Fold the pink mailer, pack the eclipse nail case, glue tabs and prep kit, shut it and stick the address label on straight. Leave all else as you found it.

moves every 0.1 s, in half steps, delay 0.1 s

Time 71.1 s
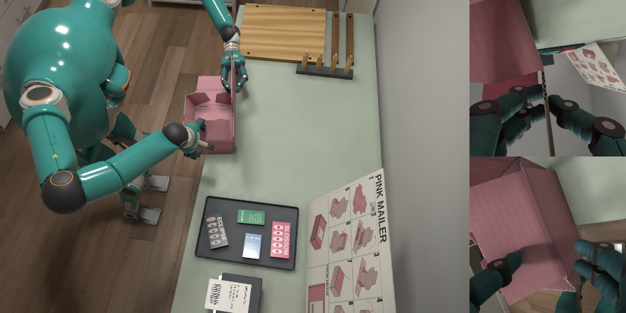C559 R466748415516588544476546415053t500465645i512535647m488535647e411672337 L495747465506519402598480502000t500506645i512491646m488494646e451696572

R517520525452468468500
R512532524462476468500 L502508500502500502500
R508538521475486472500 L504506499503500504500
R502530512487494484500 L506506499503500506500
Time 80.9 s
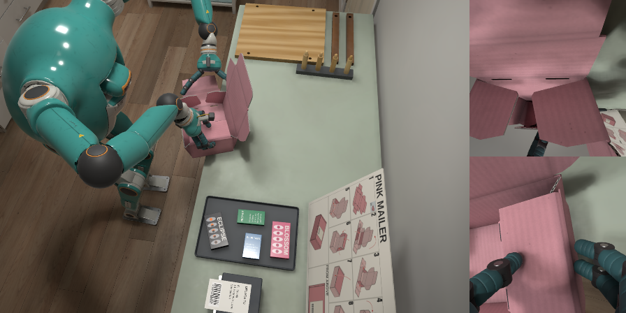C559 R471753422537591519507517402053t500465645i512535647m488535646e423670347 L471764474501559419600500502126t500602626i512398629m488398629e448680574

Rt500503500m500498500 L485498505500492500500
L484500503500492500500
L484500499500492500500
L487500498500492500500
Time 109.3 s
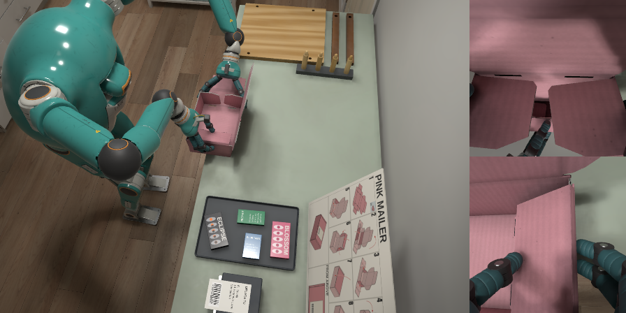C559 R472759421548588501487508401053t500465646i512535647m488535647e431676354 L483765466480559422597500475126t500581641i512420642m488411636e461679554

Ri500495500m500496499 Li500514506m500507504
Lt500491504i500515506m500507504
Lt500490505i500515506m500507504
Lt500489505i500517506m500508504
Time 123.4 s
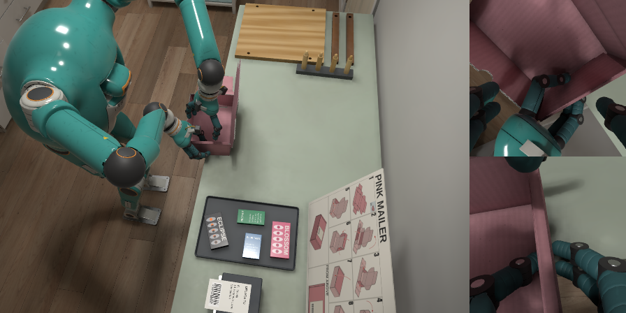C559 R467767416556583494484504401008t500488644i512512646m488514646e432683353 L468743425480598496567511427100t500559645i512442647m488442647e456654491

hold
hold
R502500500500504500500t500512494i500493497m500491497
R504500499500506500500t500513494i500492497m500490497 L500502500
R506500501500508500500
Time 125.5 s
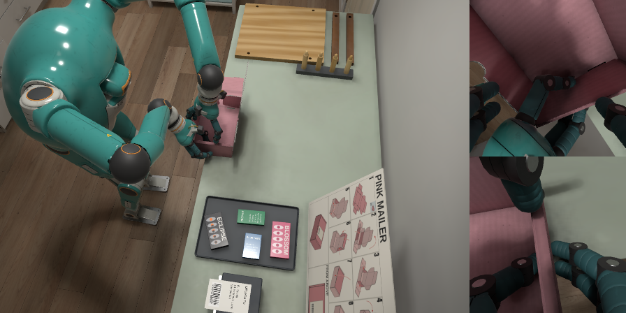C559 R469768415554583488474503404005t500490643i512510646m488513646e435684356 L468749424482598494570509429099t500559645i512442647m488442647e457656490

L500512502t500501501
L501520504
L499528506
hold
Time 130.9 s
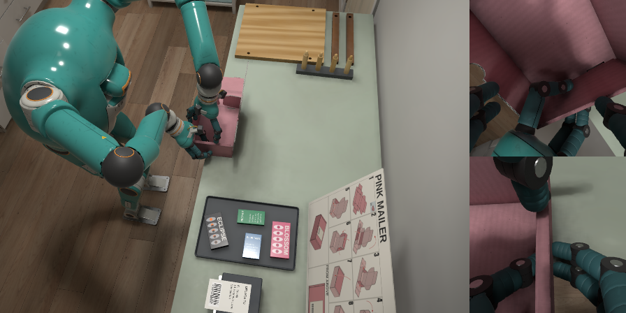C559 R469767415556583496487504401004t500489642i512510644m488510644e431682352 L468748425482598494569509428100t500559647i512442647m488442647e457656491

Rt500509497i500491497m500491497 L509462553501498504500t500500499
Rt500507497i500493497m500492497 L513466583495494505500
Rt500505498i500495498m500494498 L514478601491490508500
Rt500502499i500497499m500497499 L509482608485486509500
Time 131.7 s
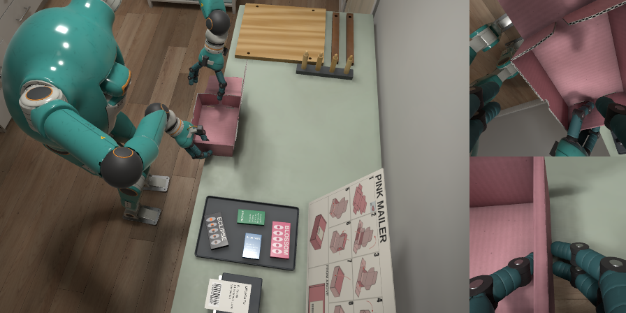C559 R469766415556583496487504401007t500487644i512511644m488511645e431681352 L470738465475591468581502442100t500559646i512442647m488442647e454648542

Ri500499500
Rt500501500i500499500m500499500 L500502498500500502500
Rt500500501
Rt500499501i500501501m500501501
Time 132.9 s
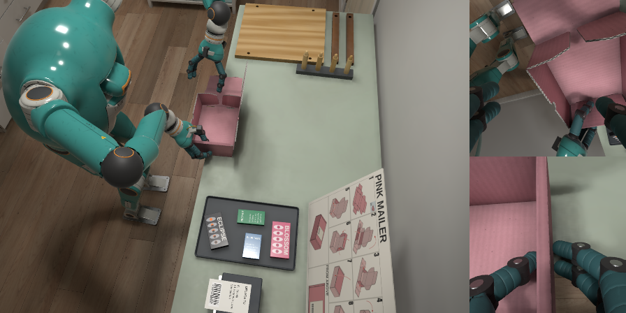C559 R469767415556583496487504401012t500485646i512513646m488514647e431682352 L470739471474588460585501447103t500560646i512441647m488441647e452651552

L507556588456466518500t500522496i500479496m500479496
L522580555458466518500t500522491i500475489m500476489
L543588511466470514500t500524484i500473484m500474484
Rt500500499 L555582478471476511500t500523483i500476485m500477485e532588494
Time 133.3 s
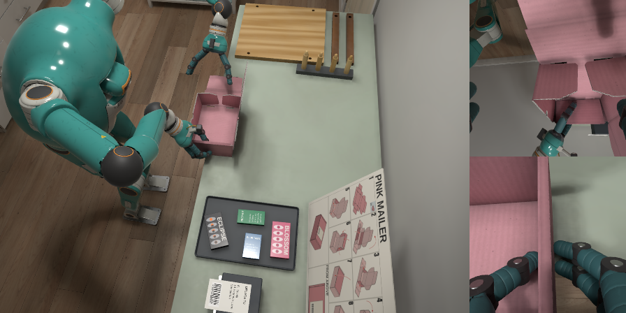C559 R468767415556583496487504401012t500484646i512514646m488514647e431682352 L475753482479568430595499470126t500587638i512413638m488413639e448672571

L551566465479482508500t500516487i500485490e537576477
L540546464487488504500t500507493e530558474
Rt500501500 L522524478492494501500m500497498e517532483
L506508491
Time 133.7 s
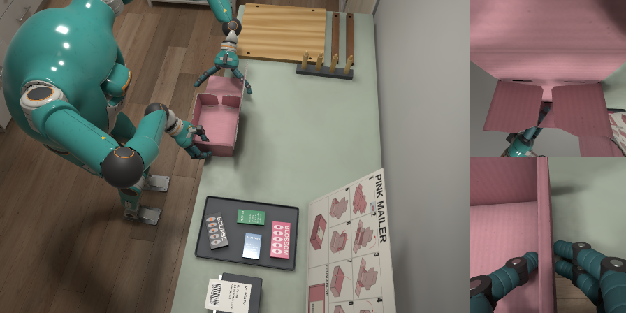C559 R469766415556583496487504401014t500483645i512514646m488514647e431682352 L484764476483559421598500479126t500601626i512398629m488399629e454684567

Rt500503500
Rt500502499
L500500498
L497502484
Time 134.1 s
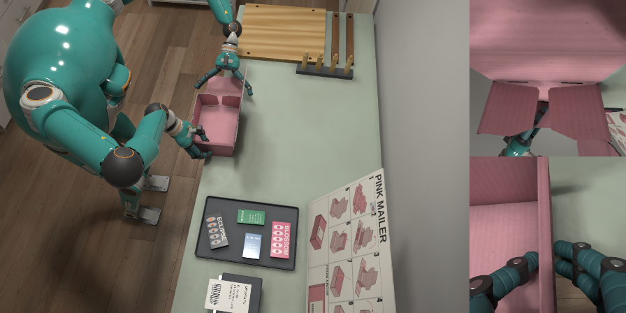C559 R469767415556583496487504401013t500484645i512514646m488514647e431682352 L484764475483559421598500479126t500601626i512398629m488398628e454684567

Rt500501500 L493504471500498500500
L491504463
L491504463500498500500
L491504463500498500500
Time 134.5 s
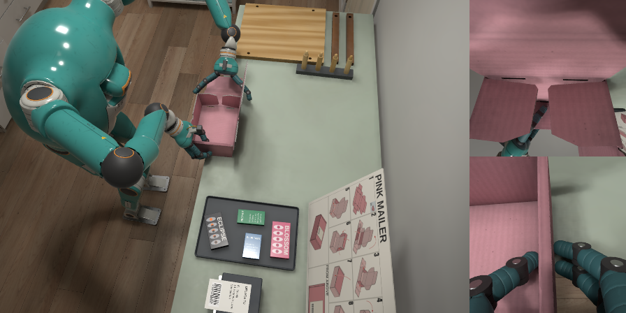C559 R469767415556583496487504401014t500483646i512514646m488514647e431682352 L482765468484559421598500480126t500601626i512398629m488398628e456685563

L492504465500498500500
L497502480
L499500494
hold
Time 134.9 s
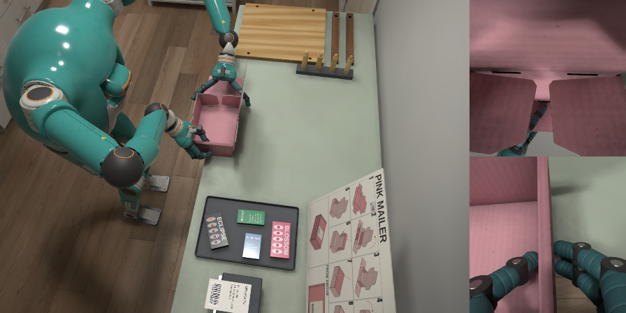C559 R469767415556583496487504401014t500484646i512514646m488514647e431682352 L481765463485559420598500481126t500601626i512398629m488398628e458686561

hold
Lt500496504i500505503m500505503
Lt500489510i500513508m500513508
Lt500489510i500513508m500513508
Lt500488509i500512508m500508505
Lt500487509i500511508m500496498
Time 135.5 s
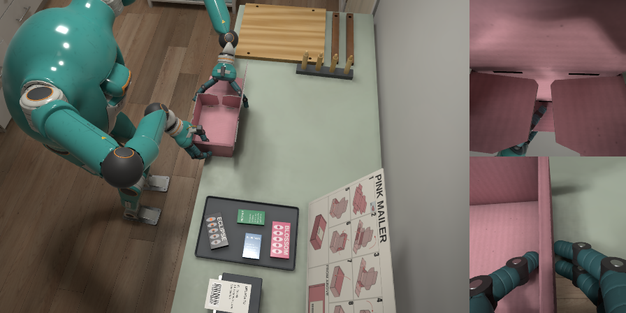C559 R469767415556583496487504401014t500484646i512514646m488514647e431682352 L481765463485559420598500481126t500592635i512410636m488408635e458686561

Ri500499500 Lt500496502i500503501m500502501
Lm500506503
Lt500497501i500503501m500512506
Li500504502m500508505
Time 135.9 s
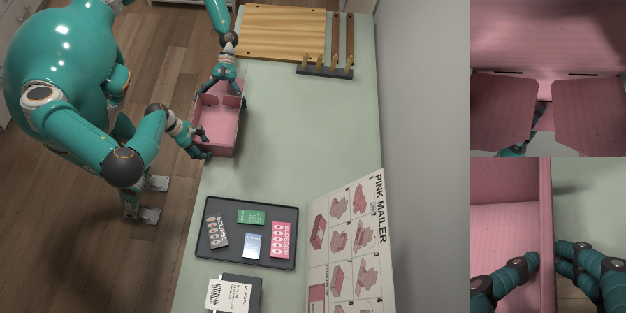C559 R468767415556583496487504401014t500484646i512515647m488515647e431682352 L481765463485559420598500481126t500587637i512414639m488409635e458686561

Li500503502m500505503
Lt500497502
Lm500502501
hold
Li500502501
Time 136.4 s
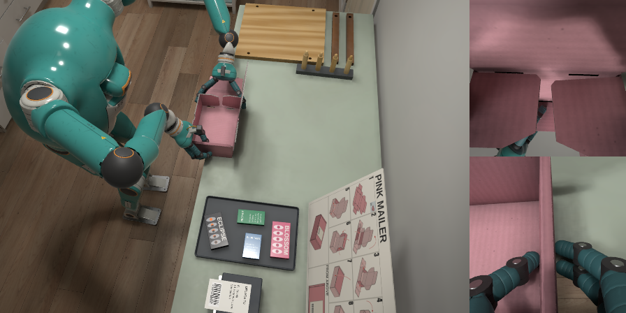C559 R468767415556583496487504401015t500484646i512515647m488515647e431682352 L481765463485559420598500481126t500586638i512416640m488412637e458686561

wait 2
Li500503501
Li500503502
hold
Lm500501501
hold
Rt500502499i500497499m500497499 Lt500498501
Rt500507497i500494498m500494498 Li500504501m500502501
R500502500500498500500t500512495i500490496m500490496
R502502498t500515494i500487495m500487495 Li500504502
R502500500500498500500t500511495
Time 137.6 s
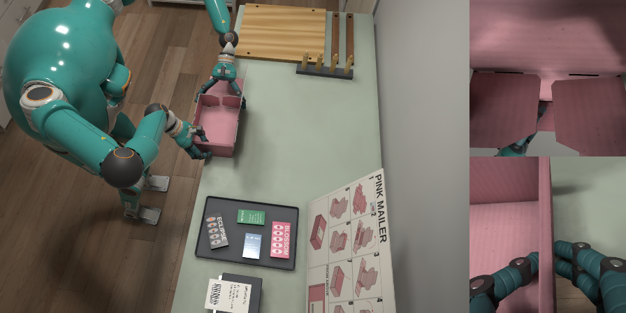C559 R469767415556583496488504401005t500490643i512512646m488512646e431682352 L481765463485559420598500481126t500586638i512417640m488413638e458686561

R502498500500498500500t500509496i500489496m500489496
Li500504502
R502500500500498500500
hold
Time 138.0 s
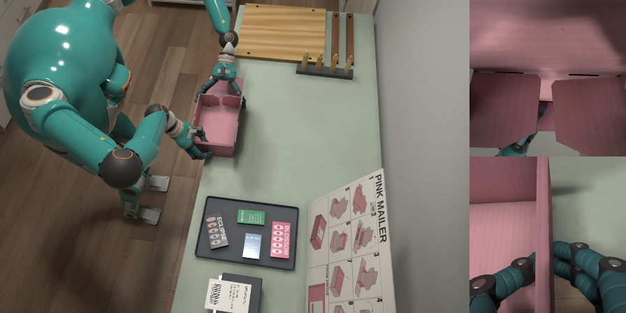C559 R469767415556583497489503401005t500490643i512511645m488511646e431682351 L481765463485559420598500481126t500586638i512417641m488413638e458686561

hold
R500500500
Lt500497502
hold
Rt500507497i500492498m500493498
R501498506t500502499i500497499m500498499 Li500504502
R500496512t500499500i500501500m500501500
R501494516t500498500i500502500m500502500
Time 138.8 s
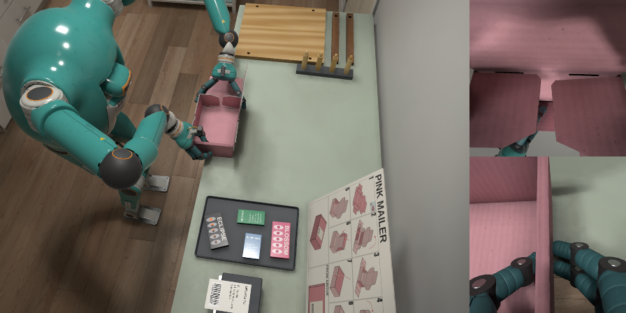C559 R469767415556583497489503401006t500489644i512512646m488513646e431682352 L481765463485559420598500481126t500586638i512417641m488413638e458686561

R503494518500500500500t500496500i500502499m500502499
Rt500496500i500501499m500501499
R501498508t500488501i500506499m500506499
Rt500487501i500506499m500506499
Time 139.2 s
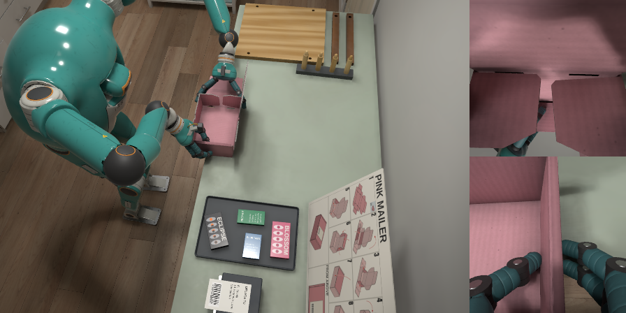C559 R469766417556583496489503401020t500484644i512521647m488521647e432682354 L481765464485559420598500482126t500586638i512417641m488413638e458686561

Rt500487501i500505499m500505499
Rt500491500
Rt500495500i500501499
Rt500505499i500497499m500497499 Lm500501500
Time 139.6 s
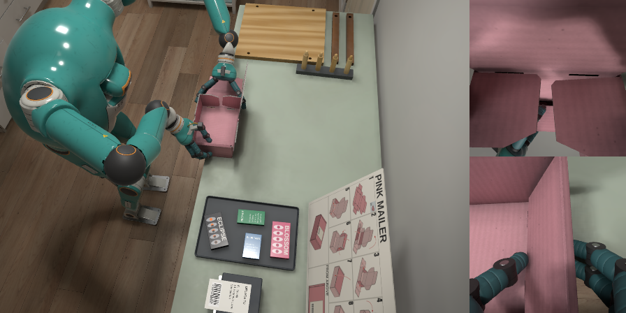C559 R469766418556583497489503401041t500469645i512527646m488527646e433682354 L481765463485559420598500481126t500586638i512417641m488413638e458686561

Rt500518496i500489498m500489498
Rt500528491i500482495m500481495
Rt500525490i500479493m500478493
Rt500512496i500483495m500483495
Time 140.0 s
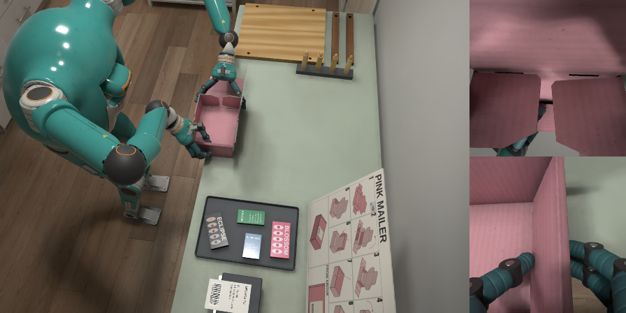C559 R469766417556583496489503401015t500488640i512520645m488520645e432682354 L481765463485559420598500481126t500586638i512417641m488413637e458686561

Rt500499503i500491499m500491498
Rt500493505i500496501m500496500 Lt500497502
Rt500492504i500498500m500498500 Lm500501501
Rt500493503i500499500m500498500
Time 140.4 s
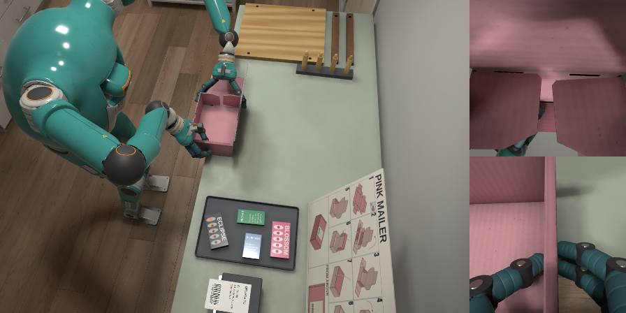C559 R469766417556583496489503401012t500488642i512517645m488517645e432682354 L481765464485559420598500482126t500587638i512417641m488412637e458686561

Rt500495502i500499500m500499500
R501498504t500496501i500499500m500499500
Rt500497501i500499500m500499500
Rt500497501i500499500m500499500
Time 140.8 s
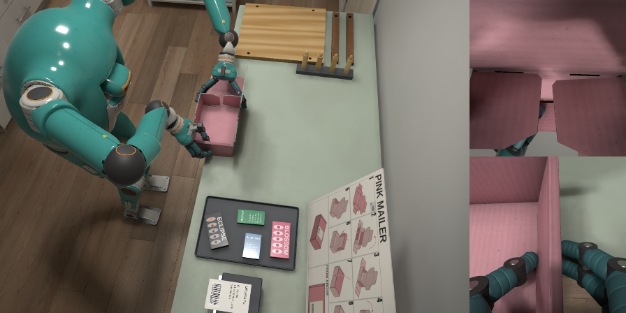C559 R469766417556583496489503401022t500481645i512520646m488520646e432682354 L481765464485559420598500482126t500587638i512417641m488412637e458686561

Ri500499500
Ri500499500m500499500
Ri500499500
Rm500499500
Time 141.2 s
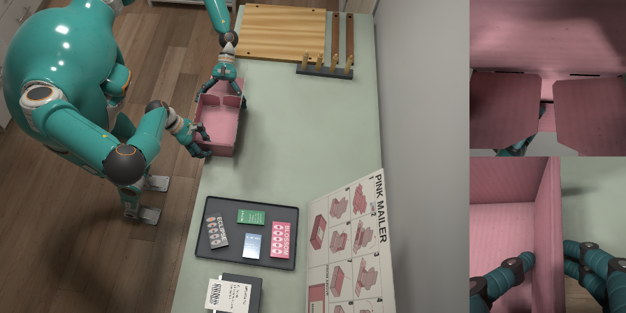C559 R469766417556583496489503401026t500478646i512521647m488521647e432682354 L481765464485559420598500482126t500587638i512417641m488412637e458686561

Ri500499500
Rt500499500
Rm500499499
Ri500499499
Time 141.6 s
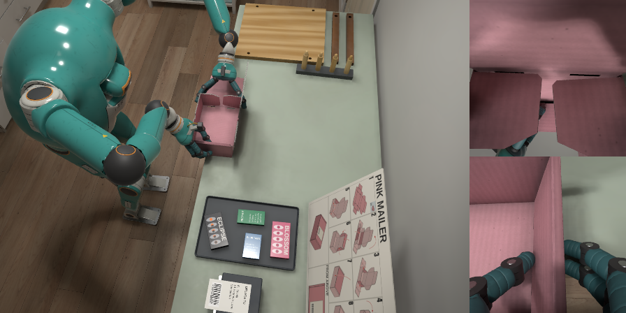C559 R469766417556583496489503401027t500478646i512522647m488522647e432682354 L481765464485559420598500482126t500587638i512417641m488412637e458686561

hold
hold
Lt500498501i500502501m500500501
Lt500499500i500501500m500500501
Lt500501499i500499499m500499499
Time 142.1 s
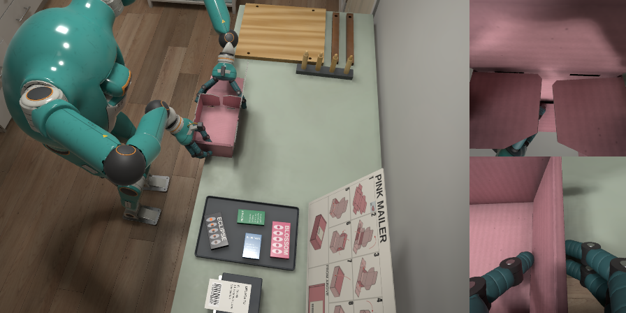C559 R469766417556583497489503401028t500477646i512523647m488522647e432682354 L481765463485559420598500482126t500587637i512417641m488411637e458686561

Lt500502498i500498498m500498498
Lt500503498i500496498m500496498
Lt500504497i500495497m500495497
Lt500513489i500484490m500488493
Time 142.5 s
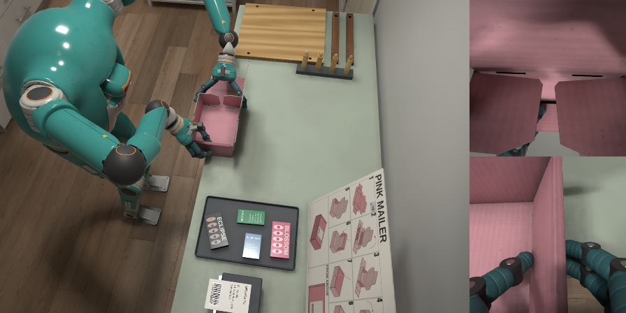C559 R469766418556583497489503401028t500477646i512523647m488522647e432682354 L481765463485559420598500481126t500591635i512413638m488407635e458686561

Lt500514488i500485491m500488492
Lm500490492
Ri500499500 Lt500503498i500495497m500498499
Lt500501499m500501501
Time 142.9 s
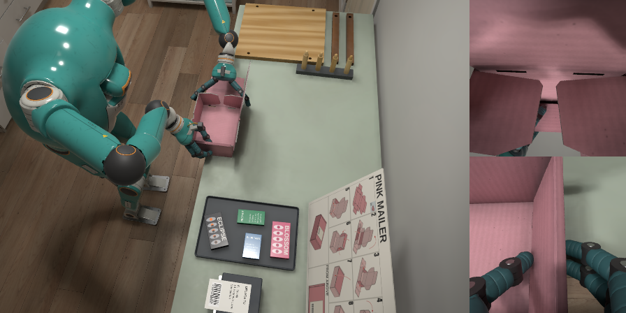C559 R469766418556583497489503401029t500477646i512523647m488522647e433682354 L481765463485559420598500481126t500602626i512398629m488395627e458686561

Lm500503502
hold
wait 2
L502498502492500499500
L503494504482500499500
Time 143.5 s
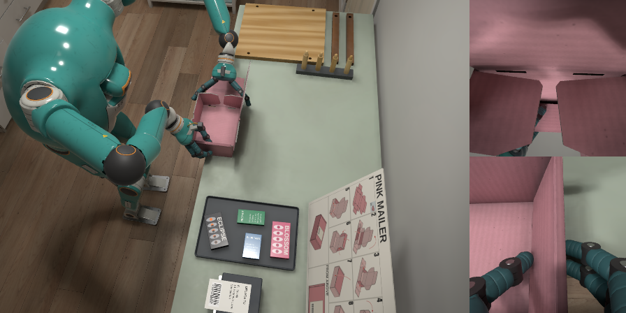C559 R469766418556583497489503401028t500477646i512522647m488522646e432682354 L481765463485557419598499481126t500602625i512398629m488399629e458687562

L503492508478502500500
L503492506478502500500
L503492506478500500500
L503492506480500500500
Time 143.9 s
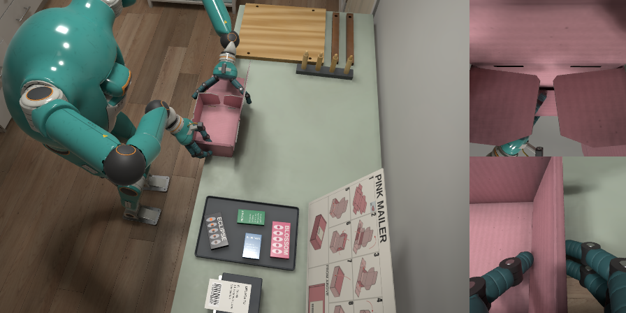C559 R469766418556583497489503401028t500477646i512522647m488522646e432682354 L482763464484543411598496481126t500602625i512398629m488399630e454696567

L501494504487500498500
hold
L500500498498500500500
hold
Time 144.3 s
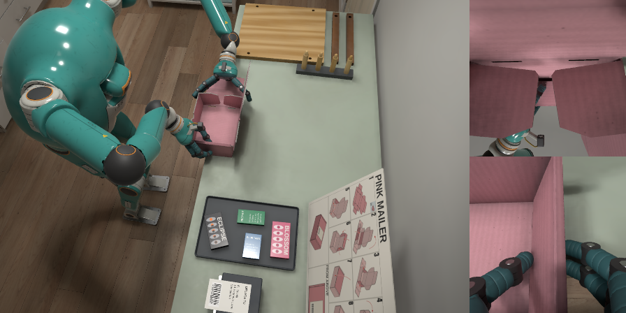C559 R469766418556583497489503401028t500477646i512522647m488522646e432682354 L482762465485537409598494481126t500602625i512398629m488399630e453699568

hold
Lt500496504i500505503m500505503
L502502498500502500500t500488510i500514508m500513508
Lt500488510i500512507m500513508
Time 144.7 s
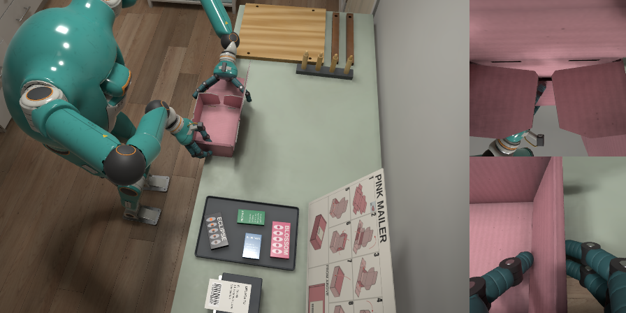C559 R469766418556583497489503401028t500477646i512522647m488522646e432682354 L482762464484537409598494481126t500598629i512404633m488404633e453699568

L502500498t500487510i500511507m500512508
Lt500488508i500511507m500498498
Lt500499500i500513508
Lt500503498i500509506
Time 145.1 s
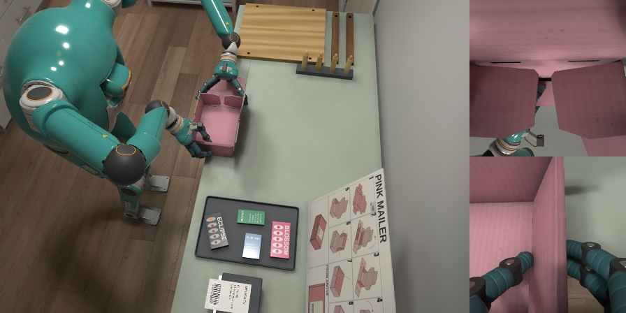C559 R469766417556583497489503401029t500477646i512523647m488522646e432682354 L482762464484537409598494480126t500587638i512414640m488409635e454699568

Lt500491505i500507503m500511506
Lt500477511i500513505m500520511
Lt500467513i500520507m500526512
Lt500473509i500521507
